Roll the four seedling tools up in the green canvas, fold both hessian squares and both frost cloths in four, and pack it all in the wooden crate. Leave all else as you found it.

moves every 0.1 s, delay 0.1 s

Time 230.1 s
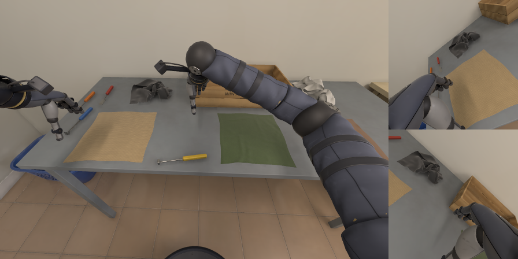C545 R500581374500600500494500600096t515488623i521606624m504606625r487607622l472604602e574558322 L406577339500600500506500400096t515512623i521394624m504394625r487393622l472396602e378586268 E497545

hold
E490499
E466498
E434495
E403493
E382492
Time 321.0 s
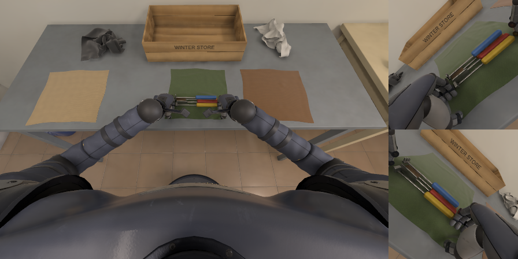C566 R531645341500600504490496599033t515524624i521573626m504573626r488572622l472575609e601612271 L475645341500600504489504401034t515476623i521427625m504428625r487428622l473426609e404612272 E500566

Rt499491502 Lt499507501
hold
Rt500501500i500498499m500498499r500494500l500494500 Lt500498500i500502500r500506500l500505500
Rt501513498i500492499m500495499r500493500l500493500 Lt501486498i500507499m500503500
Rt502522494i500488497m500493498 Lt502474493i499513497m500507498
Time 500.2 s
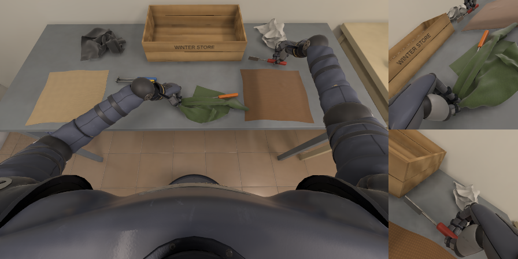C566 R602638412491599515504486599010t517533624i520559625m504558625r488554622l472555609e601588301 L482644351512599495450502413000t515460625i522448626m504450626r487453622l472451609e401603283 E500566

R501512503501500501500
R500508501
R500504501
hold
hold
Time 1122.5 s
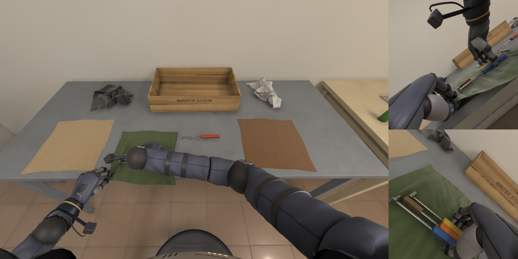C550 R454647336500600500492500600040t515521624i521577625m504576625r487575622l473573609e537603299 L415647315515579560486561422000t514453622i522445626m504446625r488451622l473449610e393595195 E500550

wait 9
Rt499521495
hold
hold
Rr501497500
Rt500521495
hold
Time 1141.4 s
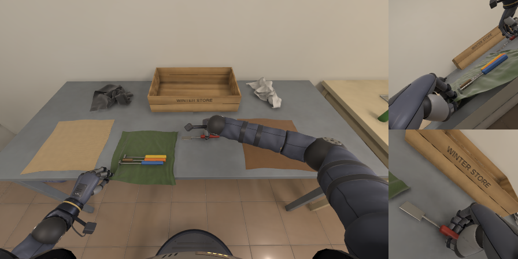C550 R516647369500600500494500600012t516535623i521562625m504563625r488562622l472562609e589587307 L415647315515579560486561422000t514453622i522445626m504446625r488451622l473449610e392595195 E500550

Rt500509497r500497499l500498500
Rt500510497
Ri500493498r500498499
hold
hold
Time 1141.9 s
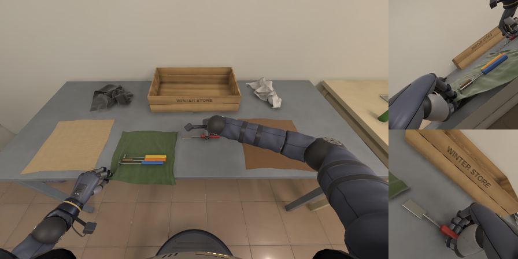C550 R516647369500600500494500600012t516535623i520562625m504562624r488560622l472560609e589587307 L415647315515579560486561422000t514453622i522445626m504446625r488451622l473449610e392595195 E500550

hold
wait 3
R500494500
R500488499
R499484499
R495484498
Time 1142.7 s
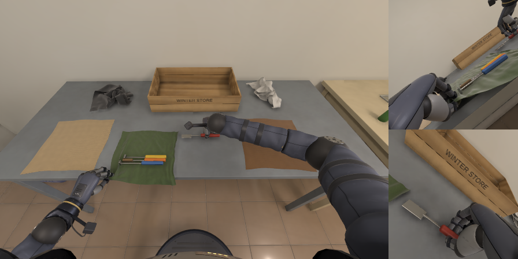C550 R516644369500600500494500600012t516535623i521562625m504562624r488560621l472560609e589586307 L415647315515579559486561422000t514453622i522445626m504446625r488451622l473449610e392595195 E500550

R482485495e489493508
R470487492e480496510
R465492489e474500510
R463498488
R461500488
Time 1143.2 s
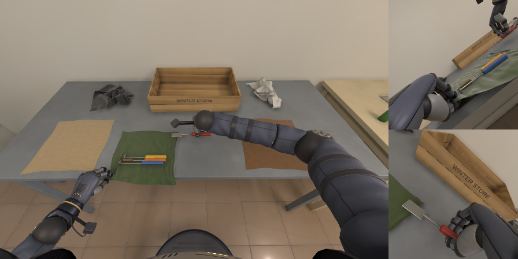C550 R503638365500600500494500600012t516535623i521562625m504562624r488560621l472560609e582584311 L415647315515579560486561422000t514453622i522445626m504446625r488451622l473449610e393595195 E500550

R459500486t499510497i500492498m500498500r500499500
R457500485500501500500
R456500485e460502504
R458500486500501500500t499511497l500499500e461500502
R460500487e462501499
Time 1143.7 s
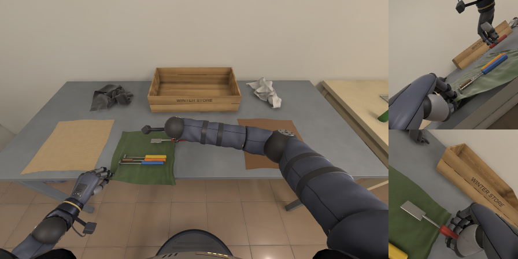C550 R479638357500600500495500600011t515534623i521561625m504562625r487561622l472560609e562587313 L415647315515579560486561422000t514453622i522445626m504446625r488451622l473449610e393595195 E500550

R464502487e465501497
R468502489
R470505490
R472508490
R479511492
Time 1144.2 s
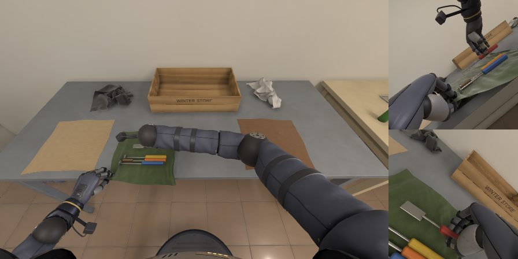C550 R459641350500600500495500600011t515535624i521561625m504562625r487561622l472559609e540588310 L415647315515579559486561422000t514453622i522445626m504446625r488451622l473449610e393595195 E500550

R486512495
R494511498
R499509499
R501507500
R500505500
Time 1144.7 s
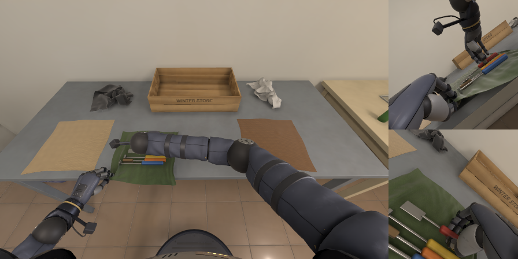C550 R455646349500600500495500600011t515535624i521561625m504562625r487561622l472559609e536591308 L415647315515579560486561422000t514453622i522445626m504446625r488451622l473449610e393595195 E500550

hold
hold
hold
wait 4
R500500501t500506498i500496499m500499500
Rt500501500i500499500m500499500r500499500
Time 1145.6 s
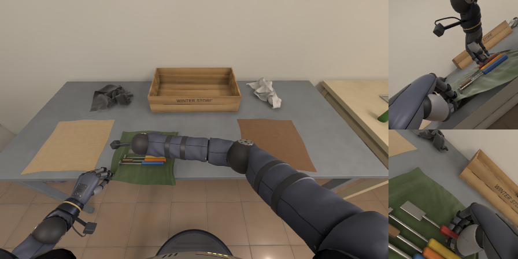C550 R455647349500600500495500600012t515534624i521561625m504562625r487561622l472559609e536591308 L415647315515579560486561422000t514453622i522445626m504446625r488451622l473449610e393595195 E500550

Rt500498500i500501500m500502500r500502500l500502500
R500499500t500497500i500503500m500503500r500503500l500503500
Rm500503500r500503500l500503500
Rm500501500
Rt500498500r500503500l500506500
